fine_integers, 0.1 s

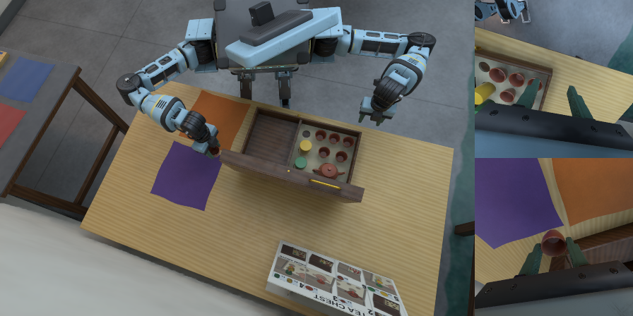R 484 -209 113, 9 17 -98, -90 44 0, 47. L 393 404 145, 1 0 -100, 26 97 0, 55. Base. Camera 941 21 1222, -35 -11 -93, -1 99 -11
48377,-20863,11283,-15714,25194,1494,4692,39341,40400,14544,4118,31046,-7,5465,0,0,0

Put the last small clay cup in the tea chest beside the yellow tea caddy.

45948,-17120,11409,-15907,25117,1579,4385,39347,40403,14548,4118,31042,-8,5465,0,14,-1
